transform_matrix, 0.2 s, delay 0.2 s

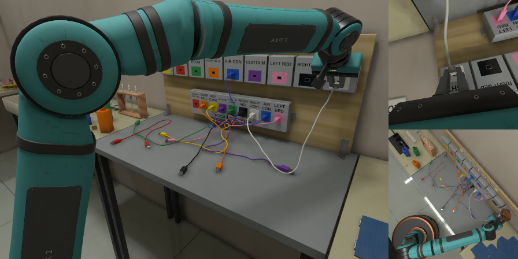R 944 -9 270, 70 25 -67, -33 94 0, 16. Camera 208 -393 446, 47 79 -39, 85 -53 -5
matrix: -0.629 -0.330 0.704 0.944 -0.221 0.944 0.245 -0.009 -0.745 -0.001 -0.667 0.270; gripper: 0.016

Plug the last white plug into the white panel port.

matrix: -0.634 -0.338 0.696 0.961 -0.224 0.941 0.253 -0.004 -0.740 0.005 -0.672 0.270; gripper: 0.000
